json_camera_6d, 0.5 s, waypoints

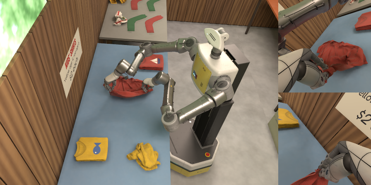R -216 -24 1916, -4 67 74, -95 21 -24, 0, tips 17 42 135, 25 56 136, 10 58 137, -11 51 132. L 69 -21 1930, -4 67 74, 82 44 -36, 0, tips 20 -57 129, 27 -66 137, 4 -56 134, -11 -54 131. Base. Camera 1590, 4 -67 -74
{"right": {"position": [-0.216, -0.024, 1.916], "rotation": [0.312, 0.714, -0.627, -0.949, 0.206, -0.238], "gripper": 0.000, "thumb": [0.017, 0.042, 0.135], "index": [0.025, 0.056, 0.136], "middle": [0.010, 0.058, 0.137], "ring": [-0.011, 0.051, 0.132]}, "left": {"position": [0.069, -0.021, 1.930], "rotation": [0.566, -0.592, 0.573, 0.823, 0.442, -0.357], "gripper": 0.000, "thumb": [0.020, -0.057, 0.129], "index": [0.027, -0.066, 0.137], "middle": [0.004, -0.056, 0.134], "ring": [-0.011, -0.054, 0.131]}, "base": [0.000, 0.000, 0.000]}

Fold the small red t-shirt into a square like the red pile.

{"right": {"position": [-0.215, -0.056, 1.923], "rotation": [0.290, 0.721, -0.630, -0.956, 0.193, -0.220], "gripper": 0.000, "thumb": [0.024, 0.090, 0.106], "index": [0.018, 0.026, 0.121], "middle": [0.005, 0.040, 0.128], "ring": [-0.011, 0.052, 0.131]}, "left": {"position": [0.070, -0.050, 1.934], "rotation": [0.618, -0.562, 0.549, 0.785, 0.481, -0.391], "gripper": 0.000, "thumb": [0.023, -0.082, 0.111], "index": [0.020, -0.034, 0.122], "middle": [0.006, -0.046, 0.128], "ring": [-0.011, -0.054, 0.131]}, "base": [0.000, 0.000, 0.000]}
